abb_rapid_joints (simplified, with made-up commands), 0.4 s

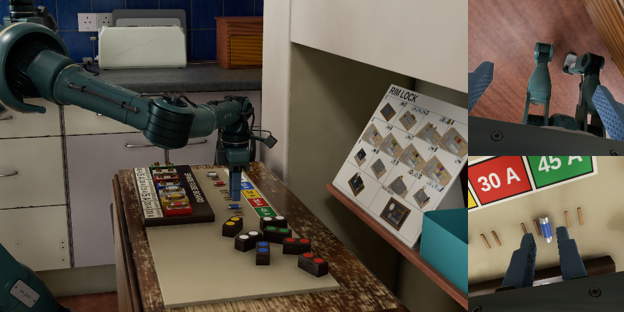R joints 39 70 -45 91 74 -86 58, 431 -453 799, 0 0 -100, -68 -73 0, 24. L joints 121 50 -89 126 -59 98 -102, 311 167 1076, 0 0 -100, 0 -100 0, 110. Torso joints 346. Base. Camera -701 -1288 1294, 77 57 -27, 60 -80 1
T_ROB_R: MoveAbsJ [38.9,69.5,-45.4,90.9,74.3,-85.7,58.3], v10, fine, tool0;
T_ROB_R: g_MoveTo 24.0;
T_ROB_L: MoveAbsJ [121.1,50.0,-88.9,125.8,-59.0,97.9,-101.6], v10, fine, tool0;
T_ROB_L: g_MoveTo 110.0;
Set_torso [345.8];
Set_base [0.0,0.0,0.0];

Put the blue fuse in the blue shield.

T_ROB_R: MoveAbsJ [38.2,69.0,-45.8,90.3,73.7,-84.7,58.3], v20, fine, tool0;
Set_base [0.1,0.0,0.0];
